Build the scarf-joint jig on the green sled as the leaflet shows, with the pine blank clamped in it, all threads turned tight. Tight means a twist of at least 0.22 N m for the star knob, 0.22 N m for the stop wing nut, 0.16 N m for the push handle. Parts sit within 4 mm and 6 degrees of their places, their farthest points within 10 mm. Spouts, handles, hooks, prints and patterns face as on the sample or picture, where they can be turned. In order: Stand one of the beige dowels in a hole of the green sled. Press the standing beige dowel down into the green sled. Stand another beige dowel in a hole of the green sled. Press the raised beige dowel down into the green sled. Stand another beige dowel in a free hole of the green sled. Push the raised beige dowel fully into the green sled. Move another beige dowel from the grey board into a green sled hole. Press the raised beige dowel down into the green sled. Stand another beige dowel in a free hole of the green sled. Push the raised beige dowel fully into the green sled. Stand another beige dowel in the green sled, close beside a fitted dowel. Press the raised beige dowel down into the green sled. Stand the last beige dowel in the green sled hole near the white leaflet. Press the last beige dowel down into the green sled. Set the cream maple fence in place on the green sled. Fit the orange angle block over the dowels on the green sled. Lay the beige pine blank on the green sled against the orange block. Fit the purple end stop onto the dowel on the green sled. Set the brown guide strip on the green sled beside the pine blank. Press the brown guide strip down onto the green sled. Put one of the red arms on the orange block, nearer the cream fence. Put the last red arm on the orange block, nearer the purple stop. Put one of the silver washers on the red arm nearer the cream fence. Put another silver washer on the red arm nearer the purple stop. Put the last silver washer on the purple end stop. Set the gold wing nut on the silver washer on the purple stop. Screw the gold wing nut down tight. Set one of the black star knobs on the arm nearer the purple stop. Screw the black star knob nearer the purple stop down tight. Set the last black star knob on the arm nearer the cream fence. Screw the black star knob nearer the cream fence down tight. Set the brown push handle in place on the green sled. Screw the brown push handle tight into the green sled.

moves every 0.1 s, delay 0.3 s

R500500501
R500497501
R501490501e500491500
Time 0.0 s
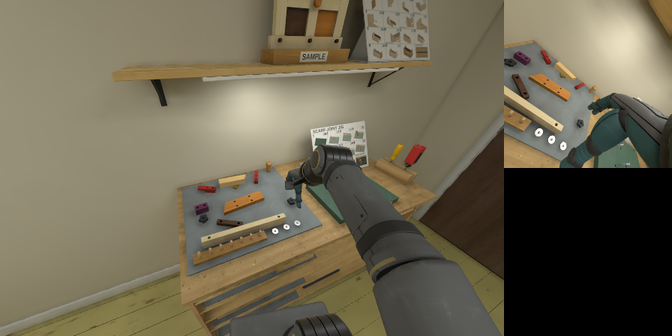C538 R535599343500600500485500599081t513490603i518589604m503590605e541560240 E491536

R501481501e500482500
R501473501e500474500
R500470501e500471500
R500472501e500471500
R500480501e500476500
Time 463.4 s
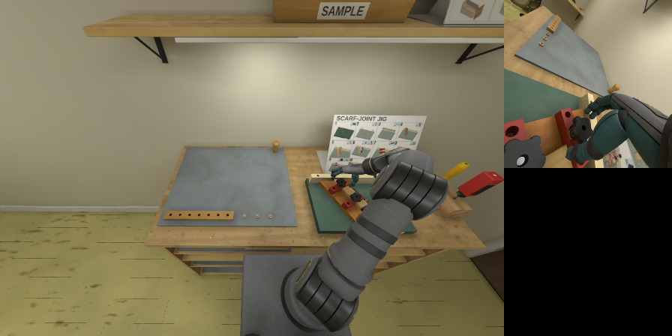C551 R599650353500600500418500557056t513505604i520573605m505574605e573570289 E500549

Rt500505500i500495500m500495500
Rt500504500i500495500m500495500
Rt500504500i500495500m500495500
Rt500504500i500495500m500495500
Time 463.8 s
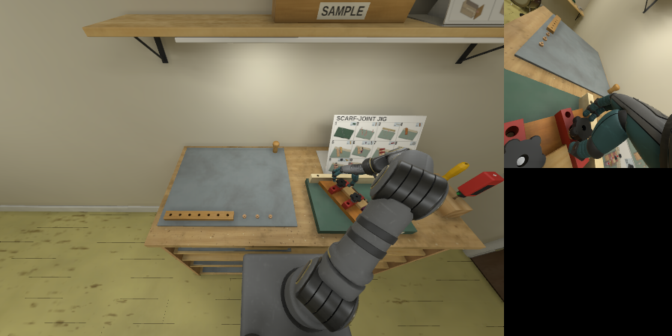C551 R599650353500600500418500557045t513510604i520567605m505569605e573570289 E500549

Rt500504500i500501500m500495500
Rt500504500m500495500
Rt500504500m500501500
Rt500504500
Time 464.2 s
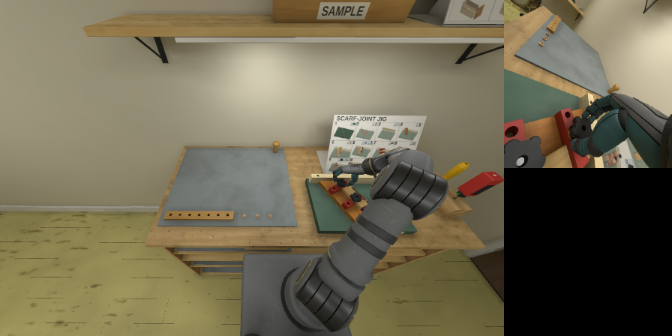C551 R599650353500600500418500557035t513515604i520563605m505563605e573570289 E500549

Ri499497500m500497499
Rt501513497i499492499m500490497
Rt501519494i499488498m500486496
Rm500488497
R500500500500503500500t502519494i499489498m500489497
R499499500500510500500
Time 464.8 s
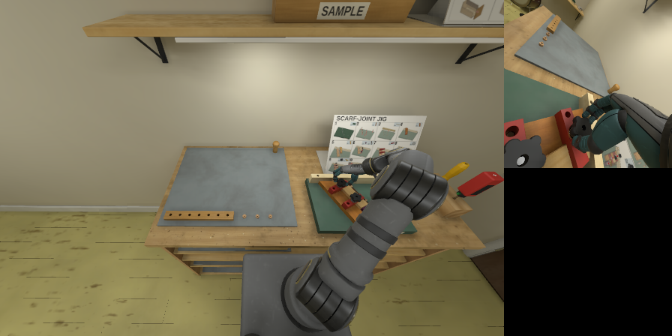C551 R599650353500600500418500557030t513520604i520563605m505562605e573570289 E500549

R499499500500518500500
R499499500500522500500i497488498m501493498
R499500500500524500500t502520493i497488497
R500500500500525500500t503524492i497487497m500491497
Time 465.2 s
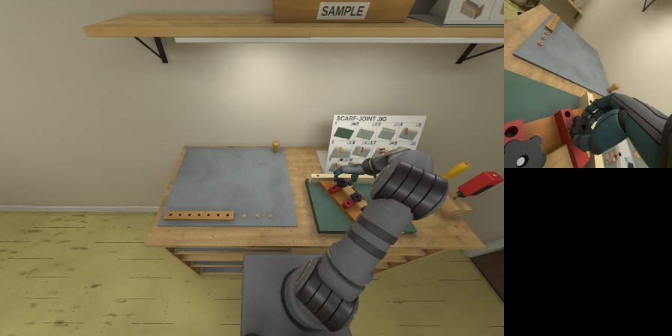C551 R599650353500600500420500559026t513521604i521562605m504557605e573570289 E500549

R500499500500525500500t504526491i497485496m500490496
R500499500500525500500t504527490i497484496m500489496
R500500501500525500500t504524491i497486496m501491496
R500499501500525500500t503522493i498487497m501492497e489490488
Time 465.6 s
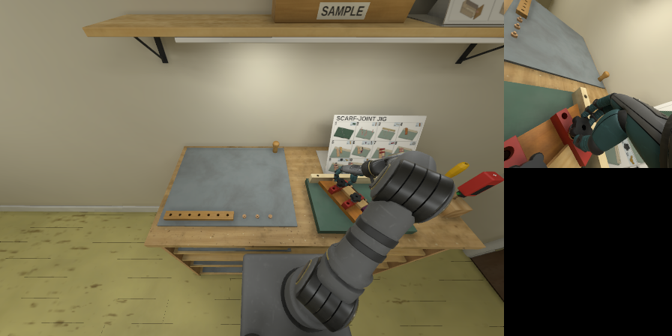C551 R599650353500600500437500577026t512521604i521562605m505557605e569566286 E500549

R500499501500524500500t503520494i498488497m501493498
R500499501500524500500t502519494m500494498
R500500501500524500500t503522493i497487497m500492497
R500500501500525500500t503519494i497489497m500494497
